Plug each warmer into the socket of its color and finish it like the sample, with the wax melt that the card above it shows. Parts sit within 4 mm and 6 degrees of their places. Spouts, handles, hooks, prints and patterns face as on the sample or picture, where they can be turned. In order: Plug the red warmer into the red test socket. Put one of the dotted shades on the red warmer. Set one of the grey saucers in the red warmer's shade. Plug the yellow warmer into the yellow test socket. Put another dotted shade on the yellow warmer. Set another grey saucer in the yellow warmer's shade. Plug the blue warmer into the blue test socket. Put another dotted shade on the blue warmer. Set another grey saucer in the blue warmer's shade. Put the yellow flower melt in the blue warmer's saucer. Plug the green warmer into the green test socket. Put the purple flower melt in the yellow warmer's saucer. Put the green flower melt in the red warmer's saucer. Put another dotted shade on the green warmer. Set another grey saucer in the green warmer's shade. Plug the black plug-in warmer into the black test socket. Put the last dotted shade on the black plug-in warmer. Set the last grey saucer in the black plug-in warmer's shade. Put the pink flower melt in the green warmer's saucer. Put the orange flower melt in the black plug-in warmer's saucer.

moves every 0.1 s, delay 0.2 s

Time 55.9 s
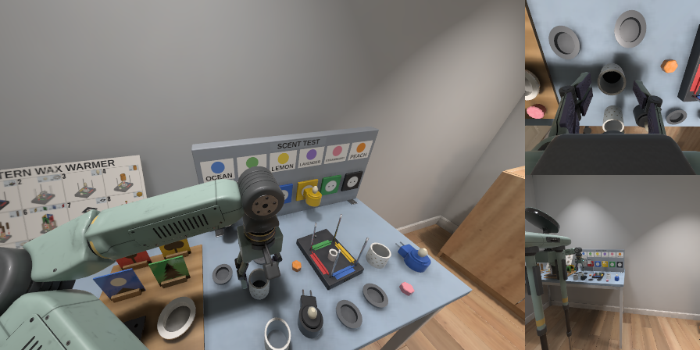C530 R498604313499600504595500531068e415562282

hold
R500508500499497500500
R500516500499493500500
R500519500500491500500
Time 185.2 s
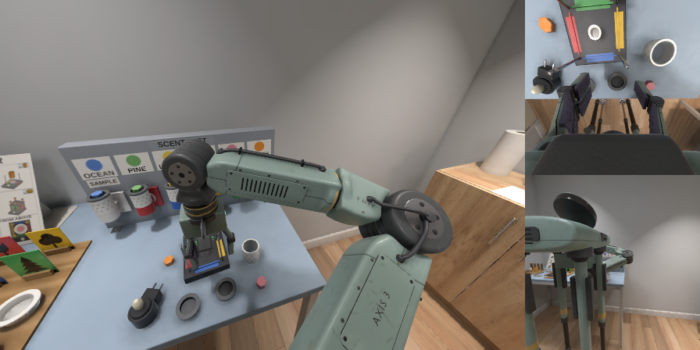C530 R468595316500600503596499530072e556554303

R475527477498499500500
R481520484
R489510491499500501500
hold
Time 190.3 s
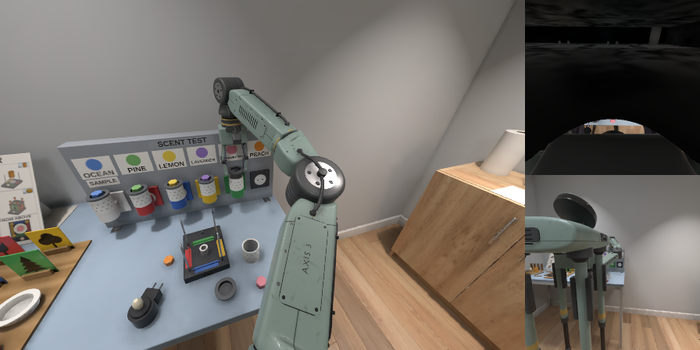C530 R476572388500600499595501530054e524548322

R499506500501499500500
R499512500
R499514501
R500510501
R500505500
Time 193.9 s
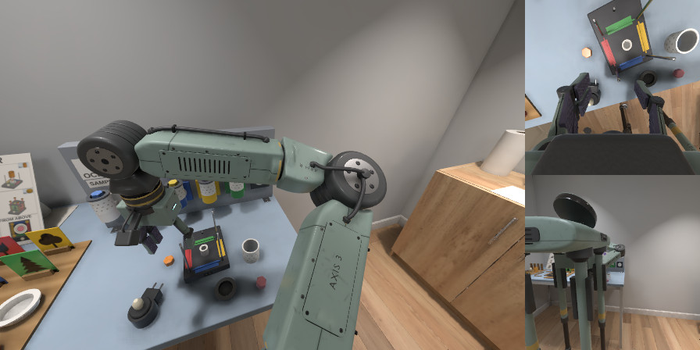C530 R445586316501599512600499497072e533542314

R473523469501504501500e461507517
R479518476500503501500e469502510
R487512485
R494504493
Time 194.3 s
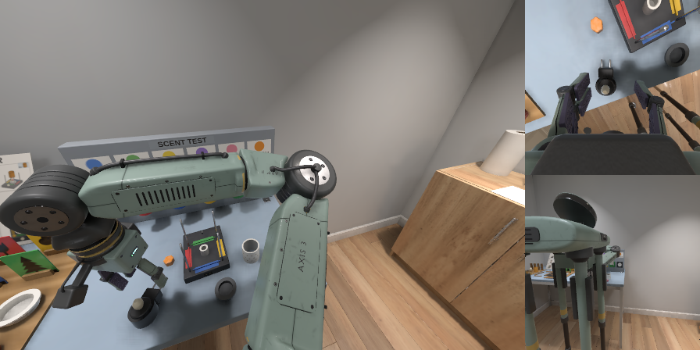C530 R434596302502599514599499490072e518545323

hold
R500500500500500500500
hold
hold
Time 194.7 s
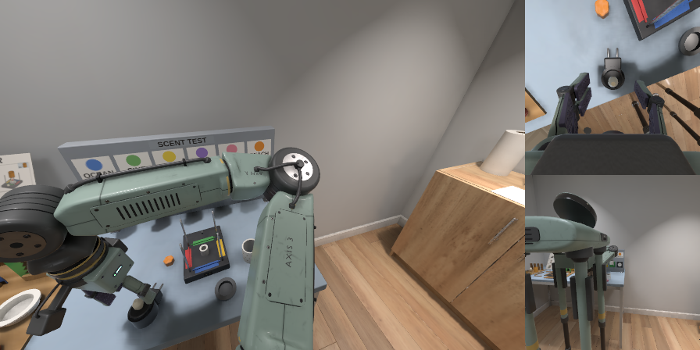C530 R430599298502599514599500488072e512544324

hold
R500514500500500500489
R500529500
R501539500499499500500
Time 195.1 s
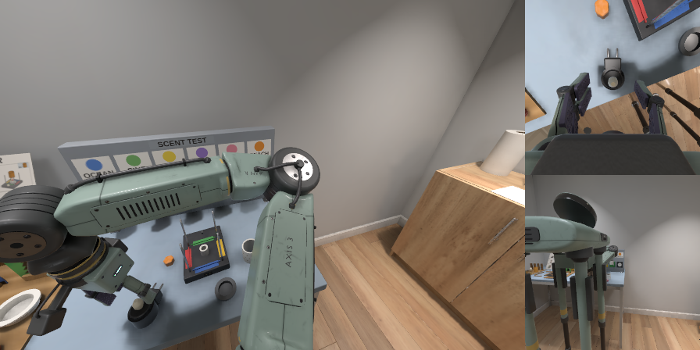C530 R430600298502599514599500488072e512544324

R501538500
R501530500500499501500
R501519500
hold
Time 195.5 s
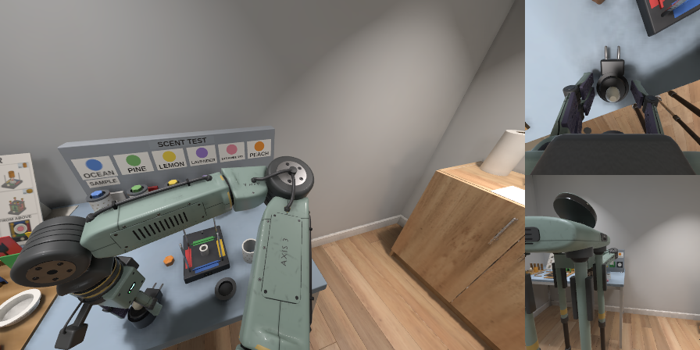C530 R431615298502599513599499489061e512550326

R500502500
R500500500
hold
R500500500500500500482
hold
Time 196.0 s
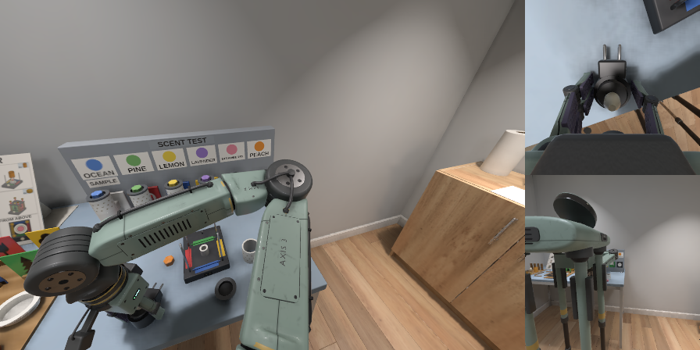C530 R431618298501599514599500489061e512553327

hold
hold
hold
hold
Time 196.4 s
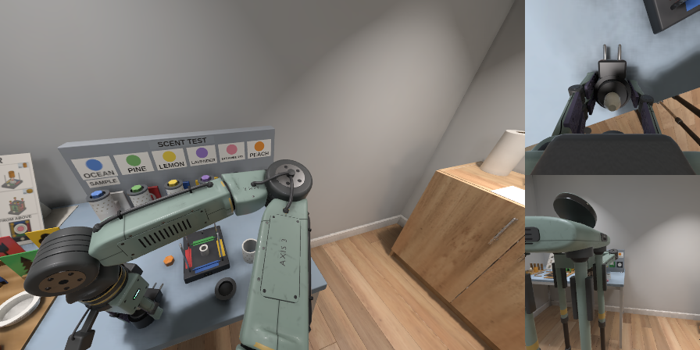C530 R431618298501599514599500489051e512553327

hold
R500500500500500500490
R501498500
R503490500e504493496
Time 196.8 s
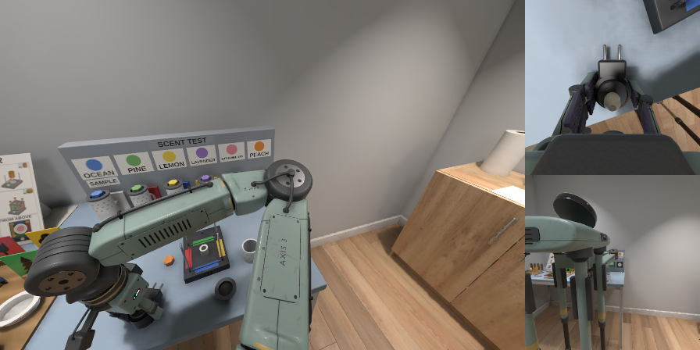C530 R431618298501599514599500489050e512553327

R507480501500499500500
R520473501500498500500
R534473503500497500500
R546477505500496499500
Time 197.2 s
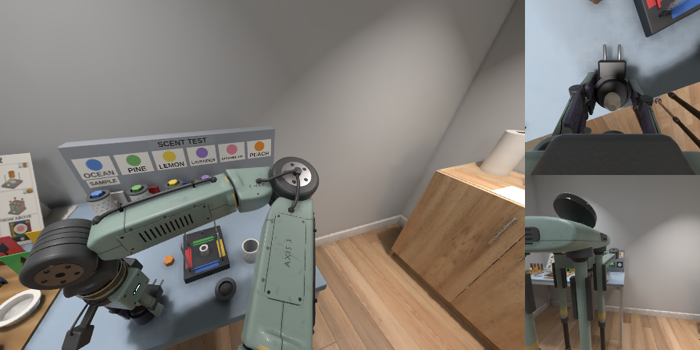C530 R433613298501599514600500490050e514550326

R551483506499496499500
R552487509499495499500
R553489513500495499500e561515465
R554491517500495499500e564502449
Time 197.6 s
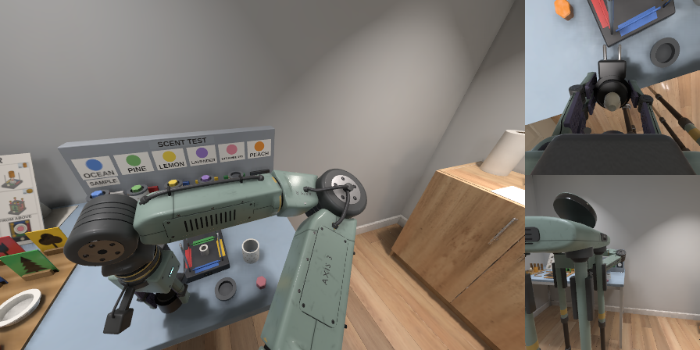C530 R452604300500599514600501496050e534554320

R552492520500495499500e559499443
R548492525500495499500e547500445
R544492532500495499500e536499450
R539492539500494499500e525499461
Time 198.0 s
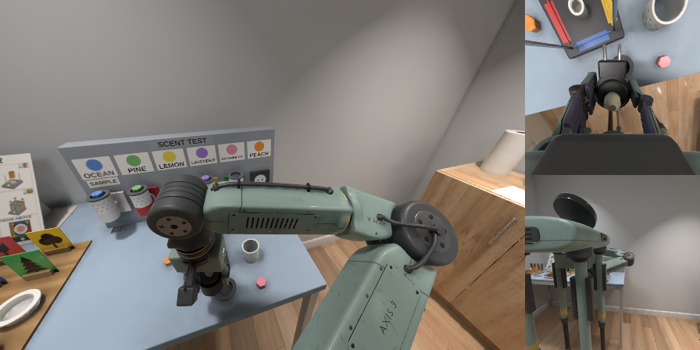C530 R473600307499599513600501504050e560558301

R533493544501494499500e515506479
R527495548501495500500e506501489
R522496551501495500500e500493495
R518497553501495499500e495495506
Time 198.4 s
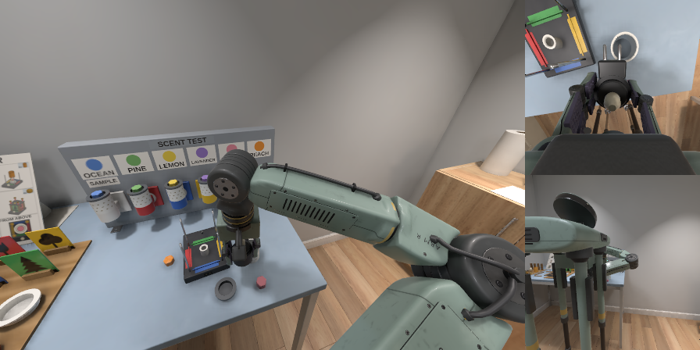C530 R488597324498599513599500512050e571559285

R515498555501494499500e492502516
R513500555501495500500e490505520
R512500555501495500500e488504522
R510500555501495500500e486504523
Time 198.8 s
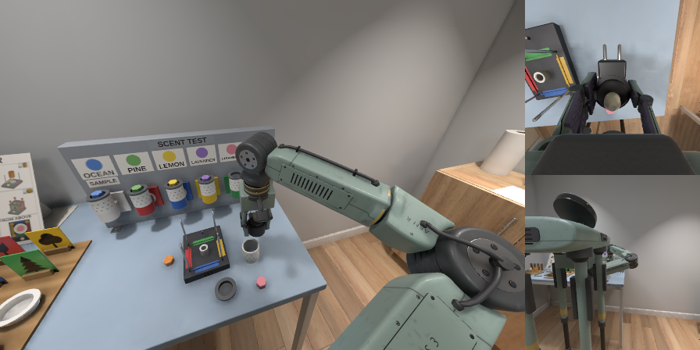C530 R496596345497599512598500520050e570559287

R510500556501495500500e483503525
R510500556502496499500e482503525
R510500553502496499500e481501524
R507500544
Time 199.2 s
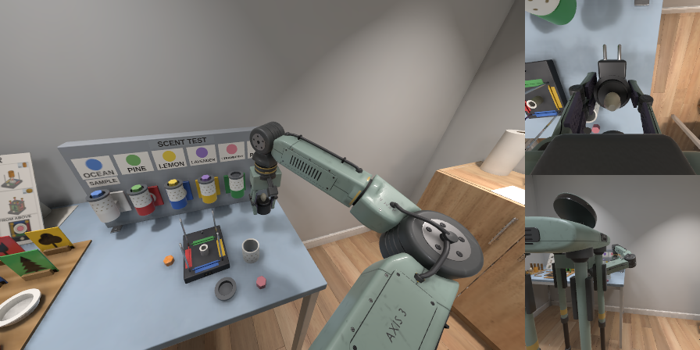C530 R501596367496599512596501526050e564560296

R505501532501498500500
R502500518
hold
hold
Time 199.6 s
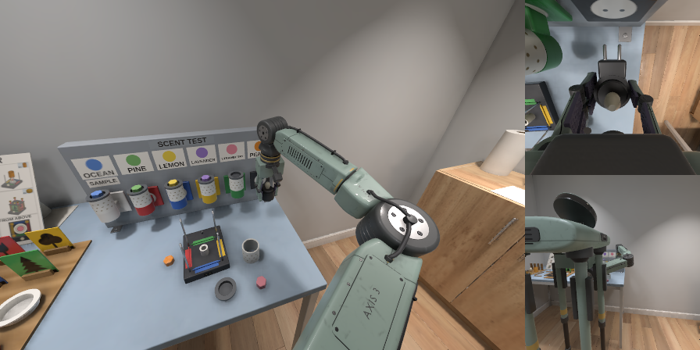C530 R504596384496599512595500530050e558561305

hold
hold
R496500509500501500500
R493500517
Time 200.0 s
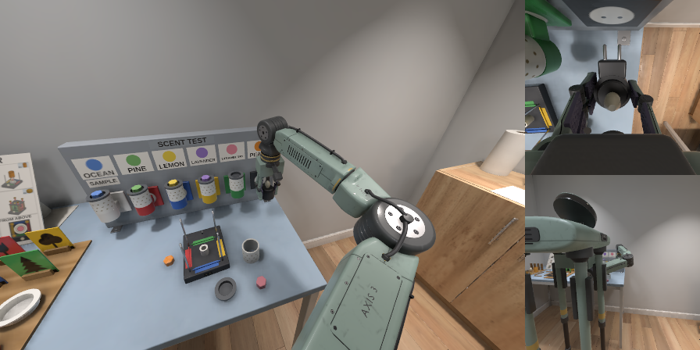C530 R504596384496599513595500530050e557561305

R492501518500501500500
R494500514
R497499510
R498499508
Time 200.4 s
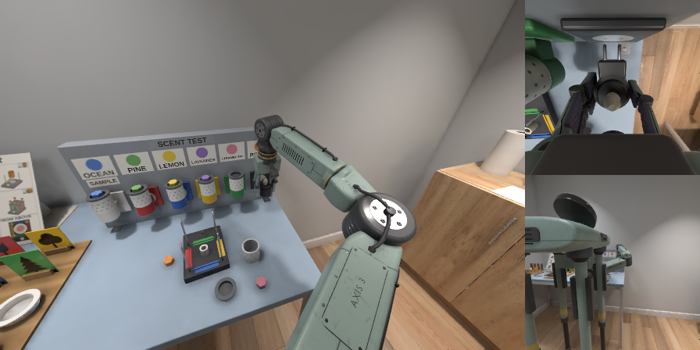C530 R502596390496599513596500529050e553561309

R498500505
hold
R499500502
hold
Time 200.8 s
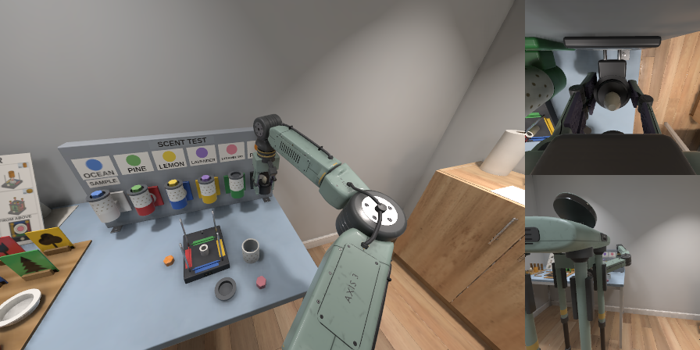C530 R501596393496599513596500529050e550561312

R498500503
R497500508
R495500514e490497507
R494499517502500501500e489497508
R494498518504500501500e491498506
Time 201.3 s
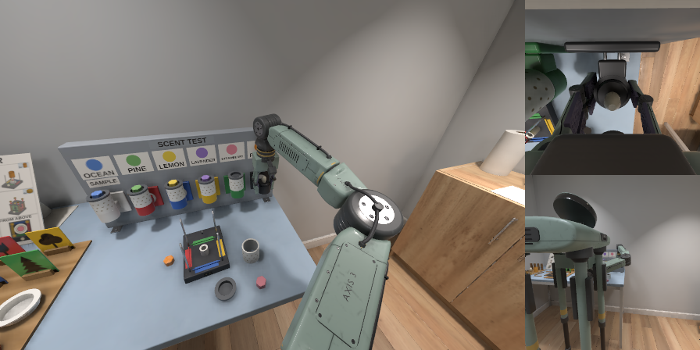C530 R501596394496599512596500529050e549561313

R494497517
R494498516
R494498516
R495498514
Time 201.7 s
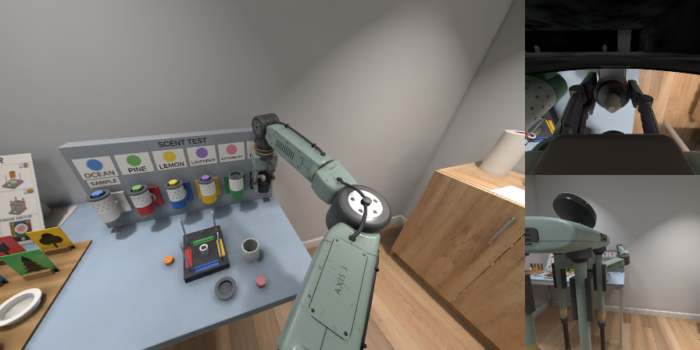C530 R500596397497599510596500529050e545561316

R497499507506500502500
R500499499505500501500
R500499497
R500499497
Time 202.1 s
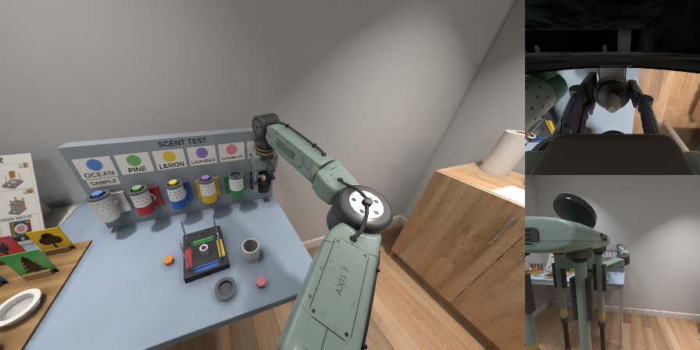C530 R500596396497599510596500529050e546561315

R499499497500500500500
hold
hold
R499500498499500500518
R499500499
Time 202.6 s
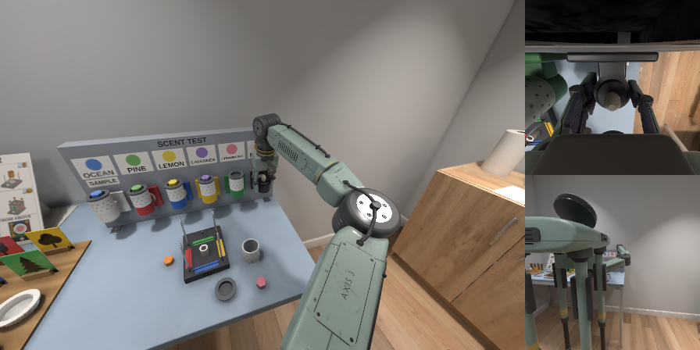C530 R501596395496599514596500529050e548561313

hold
R500500501
hold
R500499499
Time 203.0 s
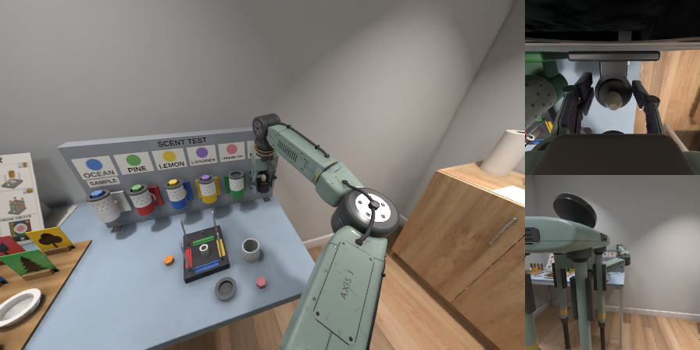C530 R500596395496599513596500529064e548561313

R501495493
R502492484500499500500
R501493470500497500500e518496484
R499498459499495500500e524497477
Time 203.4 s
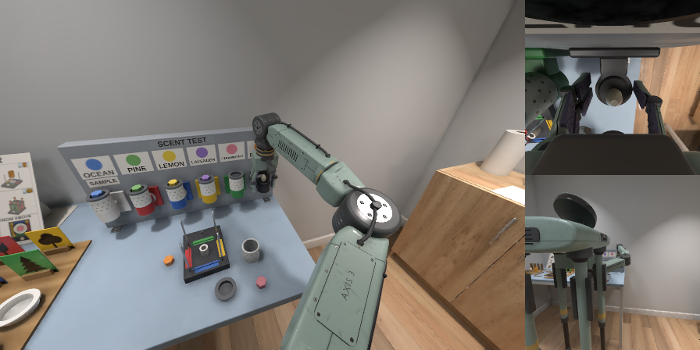C530 R500595393496599513596500529068e549561313

R496502452499494500500e525500476
R494506449499493500500e524504476
R491509448498492500500e521505478
R490512449498492499500
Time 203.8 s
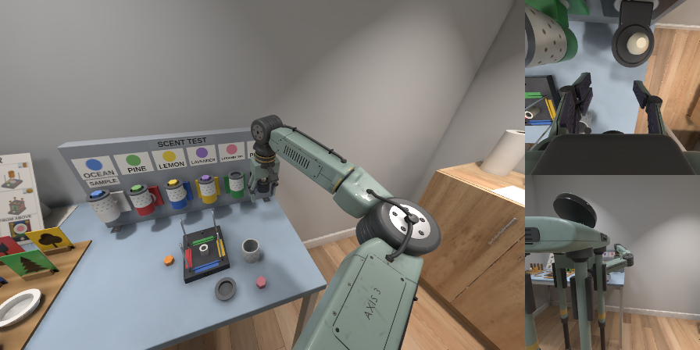C530 R500594379495599513594500535068e557560304

R489512450498493499500
R488512451498493500500
R488512451498493500500e512507485
R489513455498494500500e510504486
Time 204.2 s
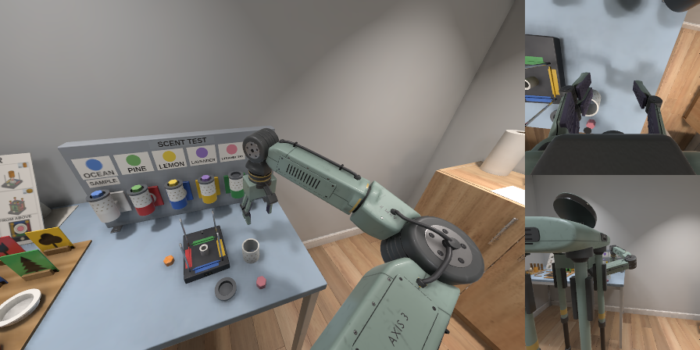C530 R496599356495599511589499545068e566563296

R491510464498496500500
R493507474
R496504486
hold
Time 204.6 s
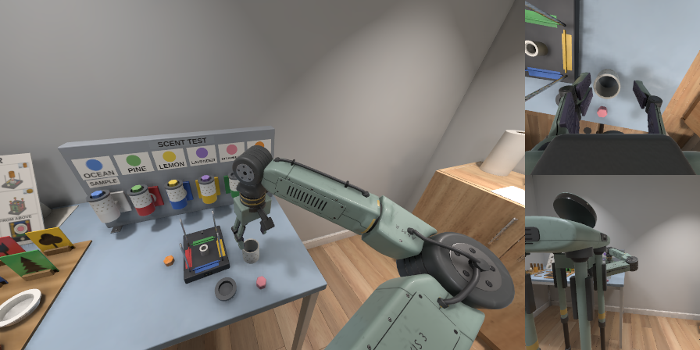C530 R491603339495599510585499552068e570565290

hold
hold
hold
R500509500
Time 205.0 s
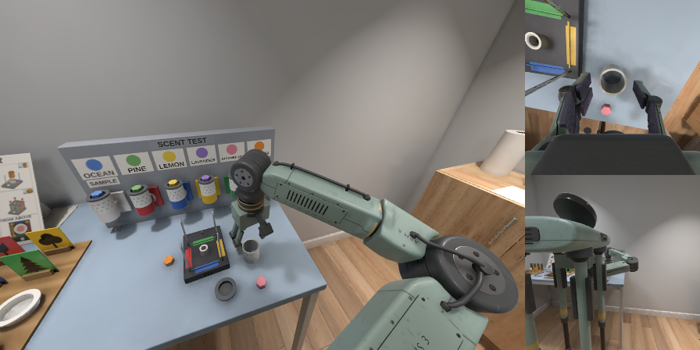C530 R491604337495599509586500552068e571565289

R500518500
R500521501
R500518501500499500500
R500514500
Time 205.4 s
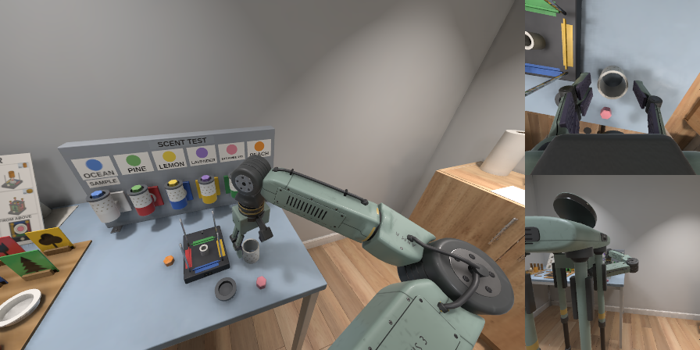C530 R491609337495599509585500552068e571568289

R500510500
R500505500
hold
hold
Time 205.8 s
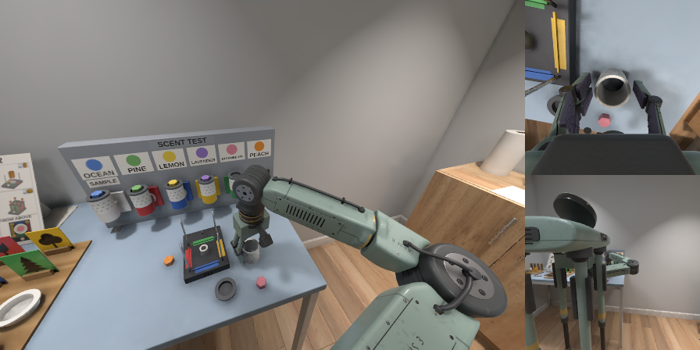C530 R491614337495599509585500553068e572571289

hold
R500500500500500500480
hold
hold
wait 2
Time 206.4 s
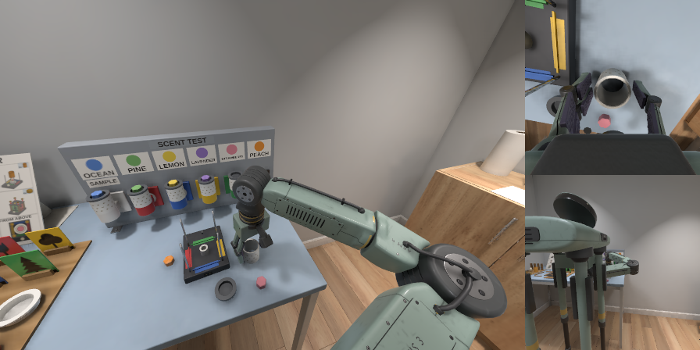C530 R491614337495599509585500553065e572572289

hold
R500495501e500494499
R500486502500501500497e498489500
R502474508500502500500e496485502
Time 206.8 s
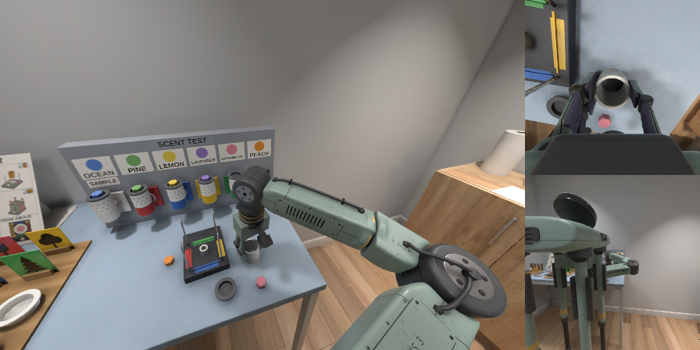C530 R491614337495599509585500553051e572572289

R503463518500503500500e493481506
R505459528500504500500e488478511
R507461535500505500500e486479513
R507464540500506500500e484481515
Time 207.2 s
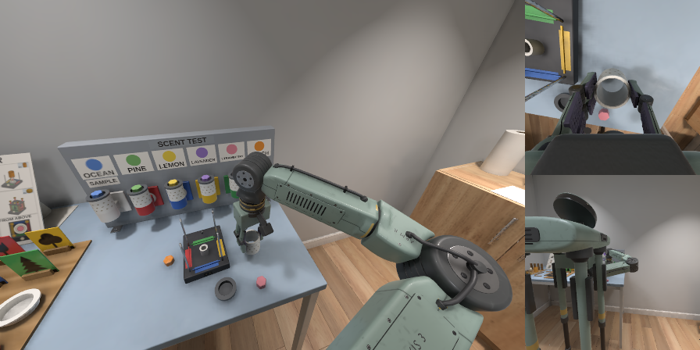C530 R491604340495599509586500551050e570565290

R508465542501506500500e481481517
R508466543501506500500e480482517
R508468545501506500500e477481518
R508471546501506499500
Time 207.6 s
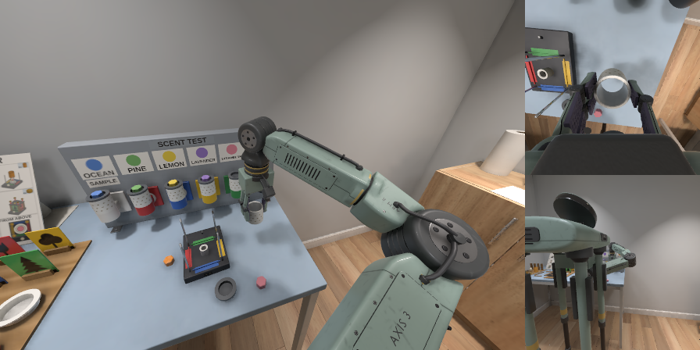C530 R494589356495599509590501544050e563557296

R508473546501506499500
R508477548501506499500
R508484550501505499500e467490523
R507492546501504500500e469493521
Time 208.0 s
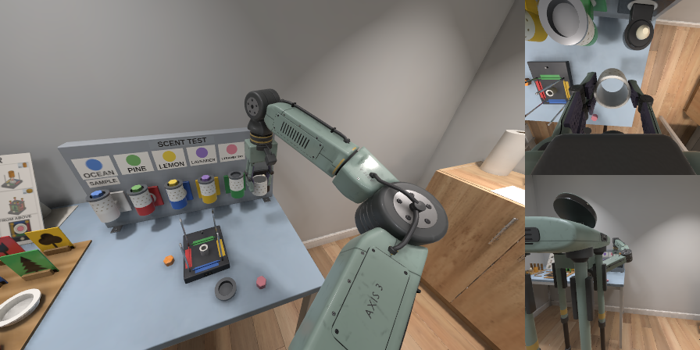C530 R497576375496599509593501536050e553550305

R505499536
R503503523501501499500
R502503511
hold
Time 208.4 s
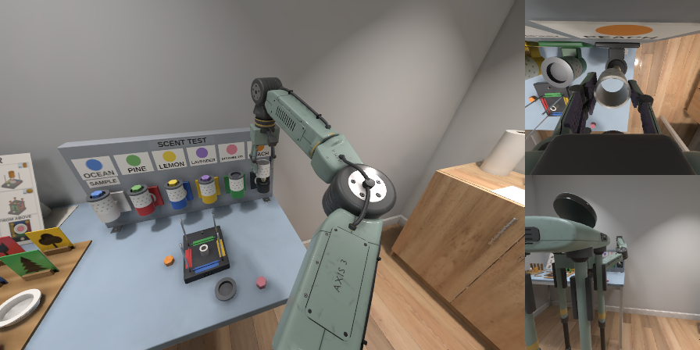C530 R500572393496600509595501531050e540548314

hold
hold
hold
R500511500501501500500
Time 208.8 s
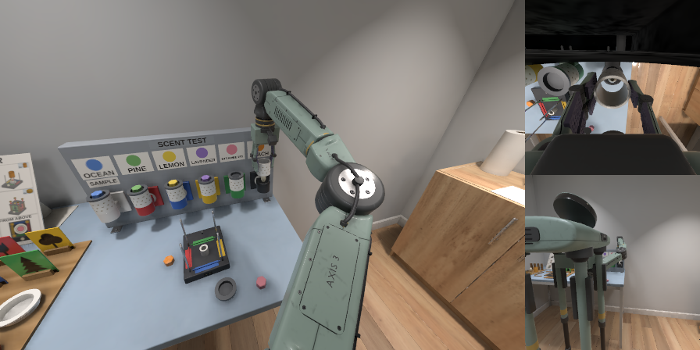C530 R501572395497599510595500530050e538548315

R500521500
R500524501
R500519501
R500514500e505505499
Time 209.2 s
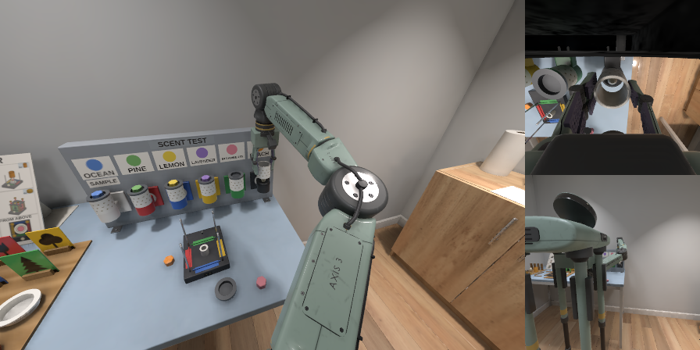C530 R501577395497599511596500530050e540551315

R500511500e504503498
R500506500
hold
hold
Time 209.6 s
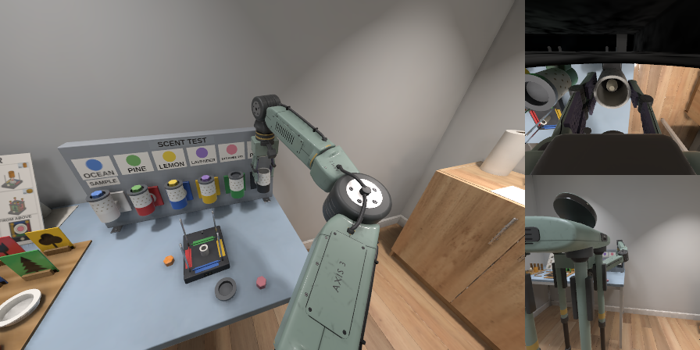C530 R501583396497599511596500530050e543553314

R500501500500501500521
hold
R500501500500500500500
hold
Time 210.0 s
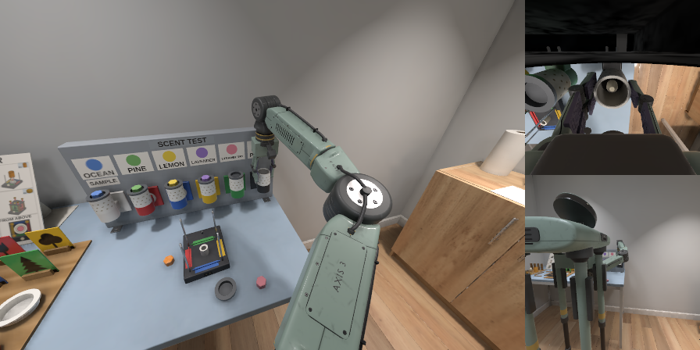C530 R501583396497599511596500529053e543553314

hold
hold
R500498495
R501495488
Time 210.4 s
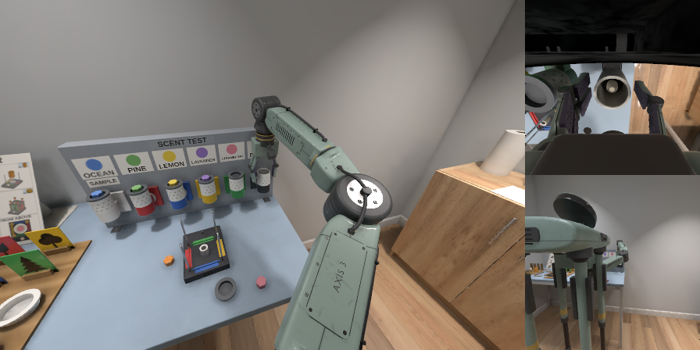C530 R501584396497599511596500529072e543554314

R502495475
R502500462499500500500e526499479
R502507452498500500500e530501475
R499511448497500500500e529504474
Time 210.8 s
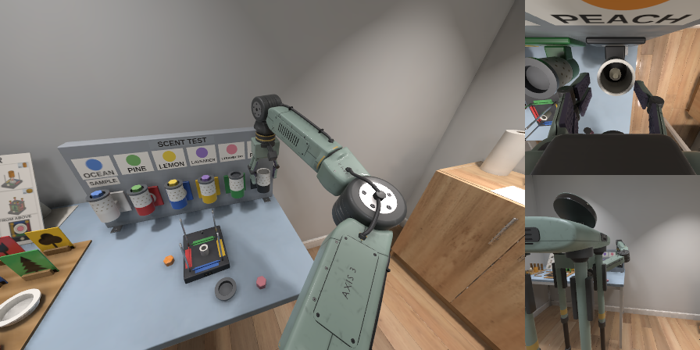C530 R501582388497599511596500529072e547553311

R497514448e526506475
R496515449497500500500e523506476
R495517449e521507477
R494518448497500499500e519508479
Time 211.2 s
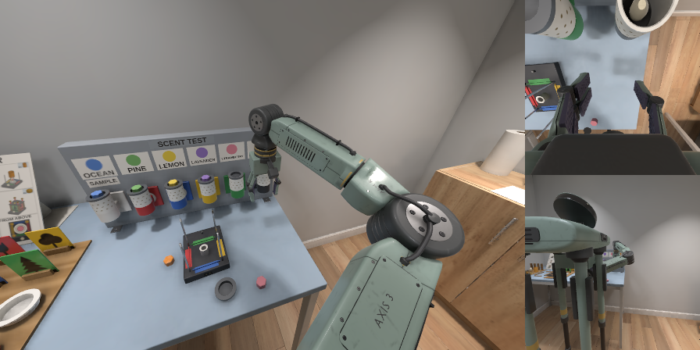C530 R501587367498600509596500529072e559554300

R493518449497500499500e516506480
R492518449497500500500e515507480
R490518450497500500500e512506483
R487519451497500500500e509506487
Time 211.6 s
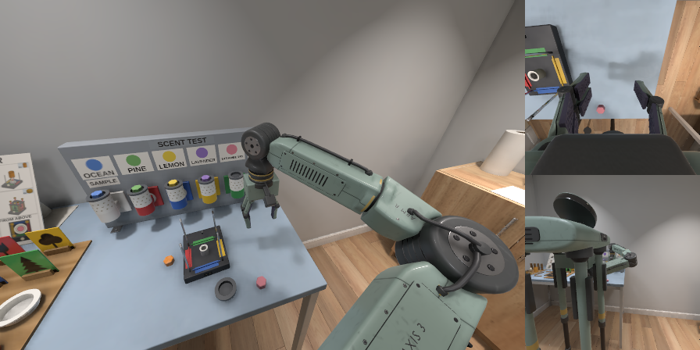C530 R498594346499600506596499529072e567557291

R482518454497500500500e504502493
R475519457497500500500e499499501
R469520461497500500500e492496511
R465520466497499500500e486494520
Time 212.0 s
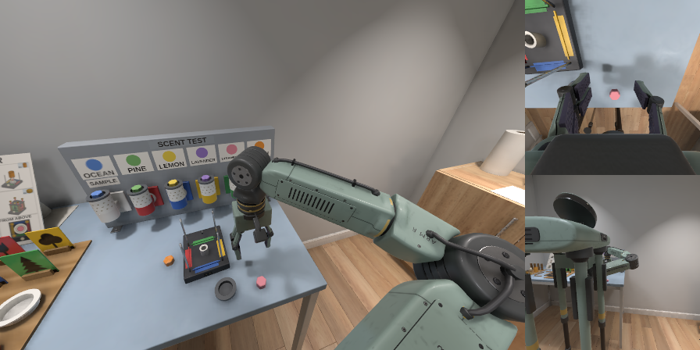C530 R492602326499600504596500529072e571559285

R467517473
R473513481499500500500
R483509488
R492504495
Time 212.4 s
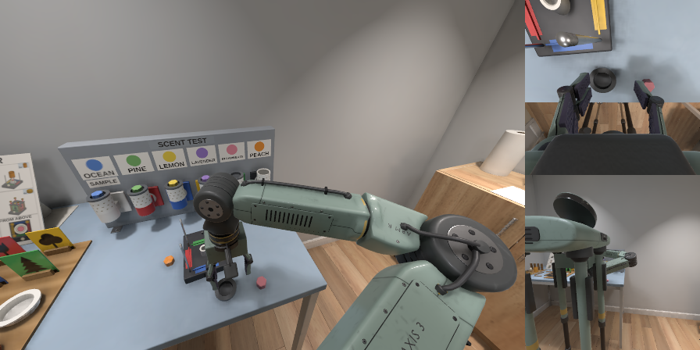C530 R480609314500600501595500530072e567557291

hold
hold
R500500500
hold
